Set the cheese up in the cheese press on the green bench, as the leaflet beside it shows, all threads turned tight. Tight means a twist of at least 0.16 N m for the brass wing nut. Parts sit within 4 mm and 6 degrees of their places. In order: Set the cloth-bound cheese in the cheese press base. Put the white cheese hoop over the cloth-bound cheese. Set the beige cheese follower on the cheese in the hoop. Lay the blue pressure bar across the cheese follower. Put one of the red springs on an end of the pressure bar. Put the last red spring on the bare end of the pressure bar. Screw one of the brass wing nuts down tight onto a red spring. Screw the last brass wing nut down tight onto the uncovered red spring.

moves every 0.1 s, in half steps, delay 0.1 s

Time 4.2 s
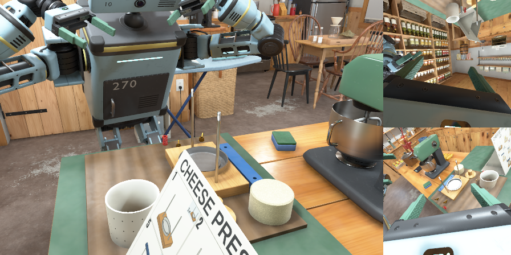C526 R440533445585542470461513409110e346564433 L496524476467534412585470457110e575548540

hold
B503500506
B510500521
B519500539
B526501551
B527501553
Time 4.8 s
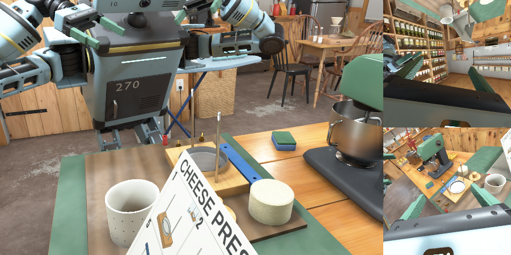C526 R451533442588542477469513406110e355564424 L505523477474533409588470464110e578548545

B523501546
B515500532
hold
hold
hold
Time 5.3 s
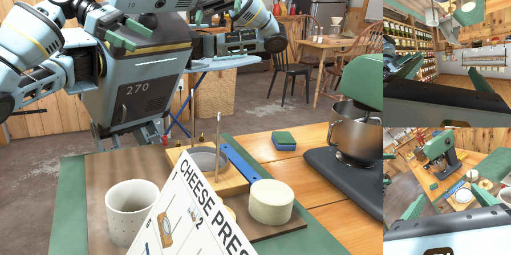C526 R470534437590543488480514403110e380564405 L518524478485534407592470475110e583548557

hold
hold
hold
hold
L500502500502502499460
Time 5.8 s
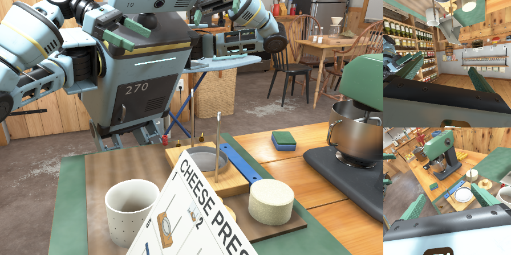C526 R469533437590542488480513403110e379564406 L518524478485534407592470474110e583548557

L499512494506510499460
L499524485512518498460
L500544475521530493460
L502560467525540487467
L507568462521548472500
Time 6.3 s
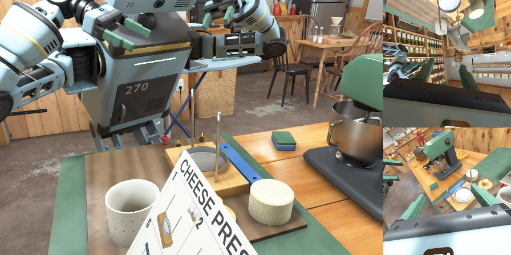C526 R469533437590542488480513403110e379564406 L518531474470545416584471455054e583553555

L509574459515552456500
L512580455509554450500
L515584453506554449500
L519588451507552451500
L521588450507550451500
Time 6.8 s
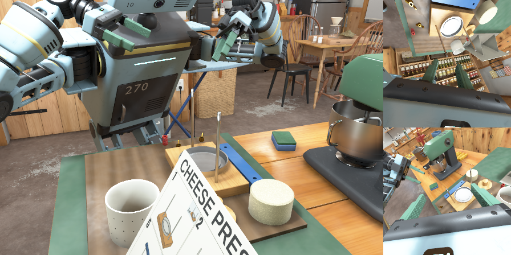C526 R469533437590542488480513403110e379564406 L521553462458570442535454419043e580561543

L521588450506548453500
L522588449507544458500
L524586448505542459500
L525586445505540459500
L525586445507542458500e474496453
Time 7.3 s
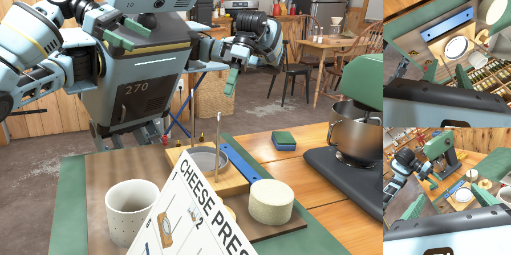C526 R469533437590542487480513403110e379564406 L527578448470588464477457413043e575565529

L524584448506548453500
L525578450505552451500
L523572454505552450500
L519560460502552449500
L516546466499552453500
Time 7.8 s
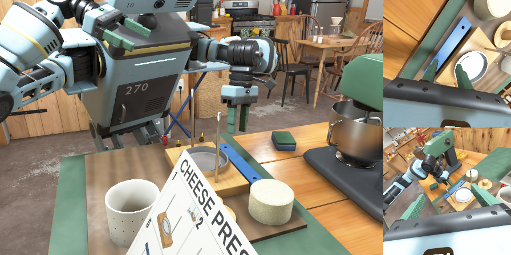C526 R469533437590542488480513403110e379564406 L533600435498598479426484435043e566565515

L511532474487550464500
L505520479479544477500
L501508490484526488500
L500502496
hold
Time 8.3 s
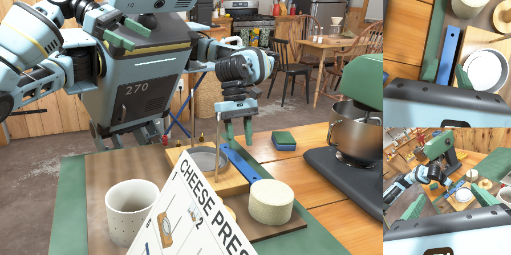C526 R469533437590542488480513403110e379564406 L535607430513593467406501466043e565566514

hold
L500512500499500503500
L500524500
L499534498
L500540496
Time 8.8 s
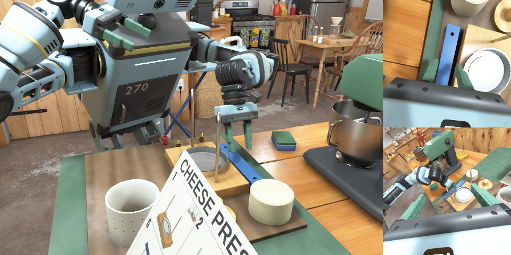C526 R469533437590542488480513403110e379564406 L535610430512593466406499466043e565567514

L502542495
L502538495
L501530497
L501520497
L501510497
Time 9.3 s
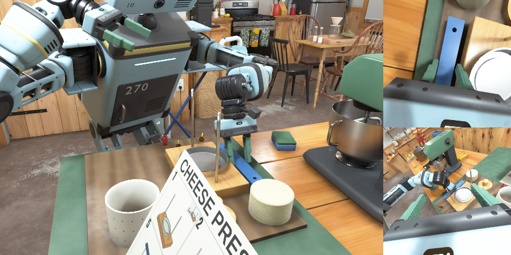C526 R469533437590542488480513403110e379564406 L535620429512593466406500466043e564573514

hold
hold
L500500500500500500460
L500500500500500500460
L500500500500500500460
L500500500500500500490
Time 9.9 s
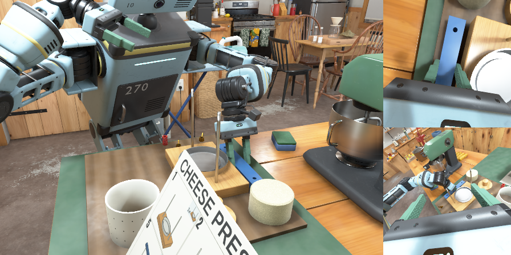C526 R469533437590542488480513403110e379564406 L535621428512593466406500466037e564573514

L500500500500500500490
L500500500500500500490
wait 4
R504508491 L500488500e503486501
R511518478499498503500 L500474500
R520532457499494507500 L499454503
R529546441499492510500 L498438505
R535554431498492513500 L499424514
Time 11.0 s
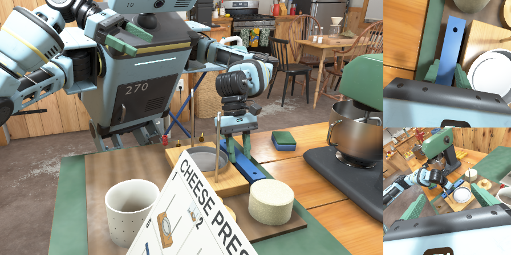C526 R471537432589545489482512402110e378568407 L535616429512593466406500466037e565570514

R539556426496490514500 L501416527
R541558425496490514500 L504412537
R544558426497490515500 L505414543
R544556426497490515500 L509416545
R546556425497490515500 L513420545
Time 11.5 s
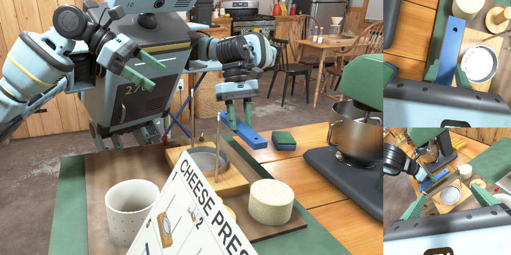C526 R483553412583556496490508401110e382577407 L536593436512593466406499466037e568559518

R548556426495490516500 L514426542e515456528
R549554428495488516500 L513434536
R552552428496490514500 L509452525
R557550428497494511500 L504472516
R561548428498496508500
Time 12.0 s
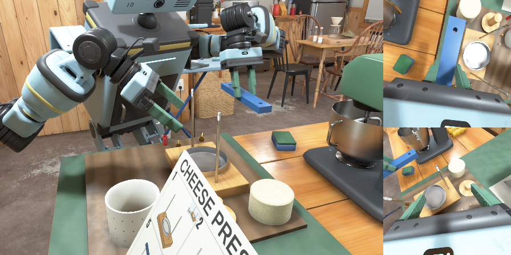C526 R496569392574568503500504400110e397580405 L539574446512593466406499466037e572549525

R565546431497498506500
R573542437497498504500 L500500500
R580540445497498504500
R584544459497498504500
R589546475497498504500
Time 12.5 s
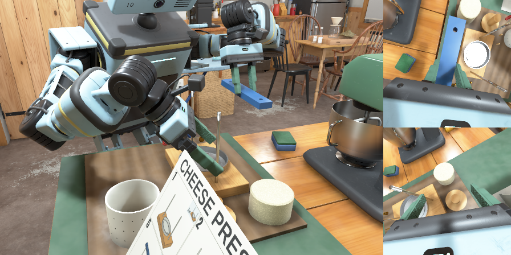C526 R515583374569572504504502400110e417578406 L539573447512593466406499466037e572548525

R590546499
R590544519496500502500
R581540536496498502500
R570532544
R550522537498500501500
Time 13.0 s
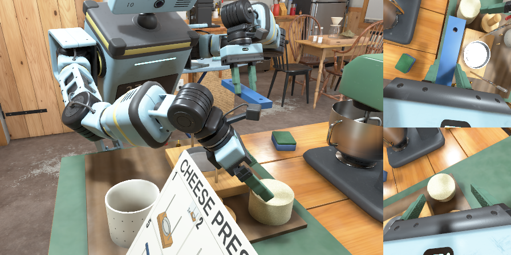C526 R538596375566575505507500400110e439575412 L539573447512593466406499466037e572548525

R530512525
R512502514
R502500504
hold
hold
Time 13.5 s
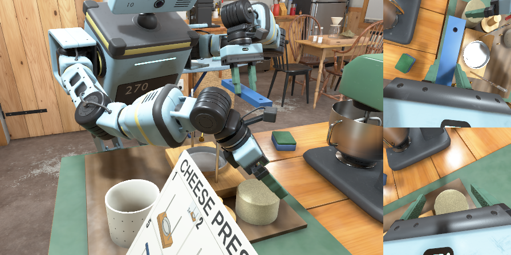C526 R546600381566575504507500400110e444576415 L539573447512593466406499466037e572548525

R488504500501498502500
R477512499500496504500
R467524498499494507500
R466534500500492509500
R478542501
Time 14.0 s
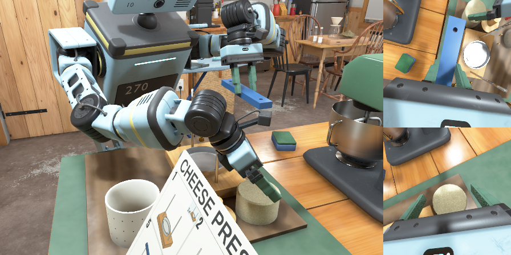C526 R541602381563577506510500400110e441578414 L539573447512593466406499466037e572548525

R494542501501498502500
R503534501
R504518500
R501510502
R500502500
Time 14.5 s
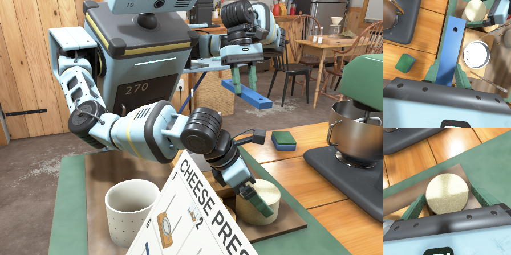C526 R539612381561579508512500401110e439582414 L539573447512593466406499466037e572548525

hold
R500498500500500500460
R500500500500500500460
R500500500500500500460
R500502500500500500490
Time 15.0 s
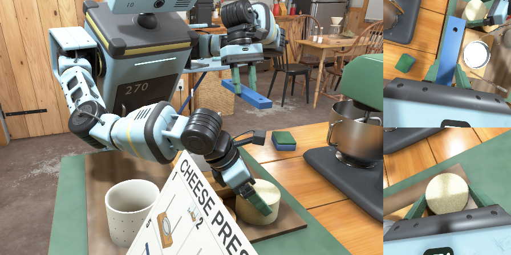C526 R539612381561579508512500401095e439582414 L539573447512593466406499466037e572548525

R500502500500500500490
R500502500500500500490
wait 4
R500488500
R499472498
R493448492
R483434486
R463426470
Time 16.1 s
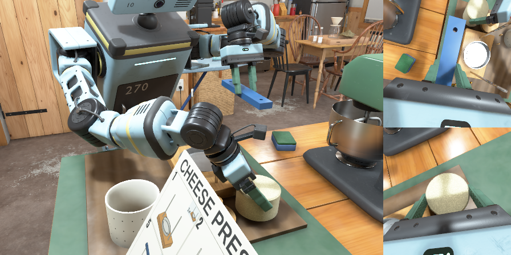C526 R538607380561579508512501401095e439579413 L539573447512593466406499466037e572548525

R447428456
R438438461
R431448478
R421456506e430516481
R414462531e415526482
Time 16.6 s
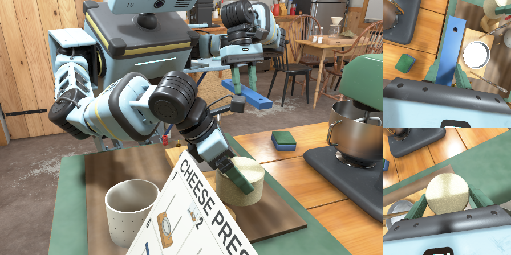C526 R524590371561579508512500401095e430572408 L539573447512593466406499466037e572548525

R412472548
R414478563
R422486574 L500498500
R432492580
R453500585500498500500
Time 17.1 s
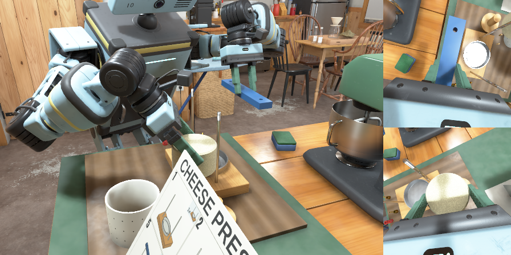C526 R501583385561579507512500401095e405579405 L539573447512593466406499466037e572548525

R480508588
R512518589
R538526586
R555530575
R559528561
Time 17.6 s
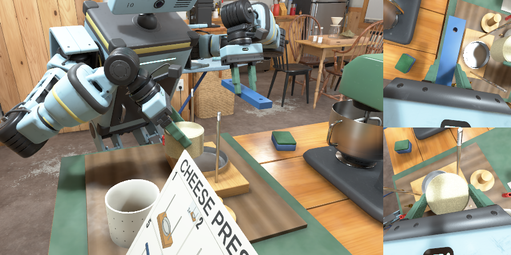C526 R499586408561579507512500401095e400584406 L539573447512593466406499466037e572548525

R545520541
R529512523
R512504509
hold
hold
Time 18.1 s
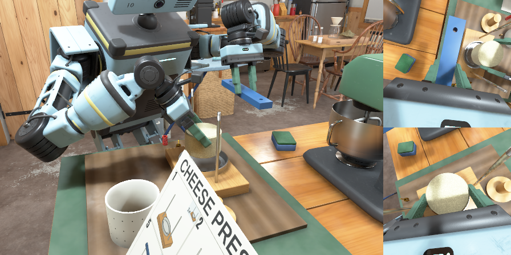C526 R509592418561579508513500401095e409587408 L539573447512593466406499466037e572548525

R501506502
R502514504
R501522506502500499500
R500524504
R499526503
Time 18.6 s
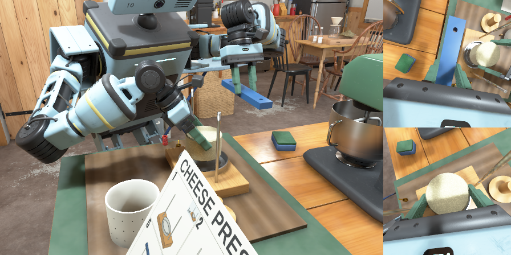C526 R509595419561579508513501401095e408589408 L539573447512593466406499466037e572548525

R498524501
R500518500
R500510500
R500504500
hold
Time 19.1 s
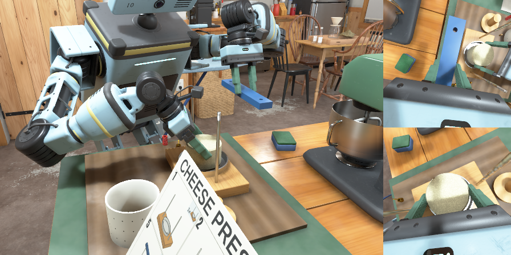C526 R510601419561579508513501401095e407592409 L539573447512593466406499466037e572548525

hold
R500502500500500500515
hold
hold
hold
hold
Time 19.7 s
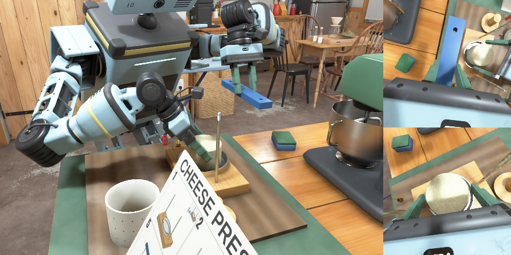C526 R510602419561579508513501401110e407592409 L539573447512593466406499466037e572548525

hold
R500486500
R500470500
R500456500
R497448499500500500460
R489458488501508502460
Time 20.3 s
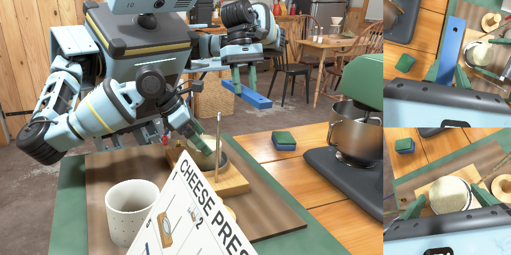C526 R510596419561579508513501401110e408590408 L539573447512593466406499466037e572548525

R480474472501520502460
R462490450499524503460
R445498432498524501460
R435504422500528500471
R432508416501532502500
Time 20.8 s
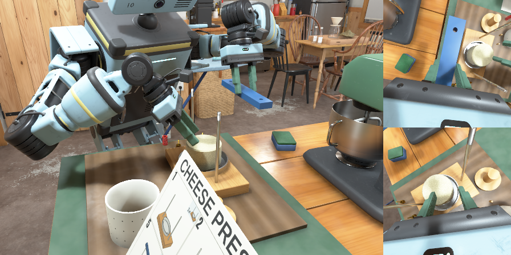C526 R501589409561579498496501400047e402586407 L539573447512593466406499466037e572548525

R433508414499532503500
R435506415499534503500
R435506415500534504500
R436504412502534504500
R436504412501532502500
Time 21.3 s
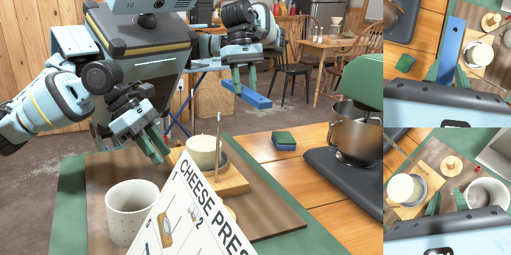C526 R483591385556581480465501406033e385583408 L539573447512593466406499466037e572548525

R436504412499530503500
R436502416499532503500
R442500427501532502500
R455500447501528502500
R469500469498522501500
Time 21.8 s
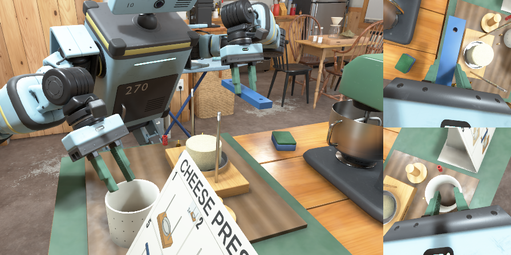C526 R465592362546582465439501421033e377580409 L539573447512593466406499466037e572548525

R486500487498512501500
hold
R500500500
hold
R500502500
R499512498
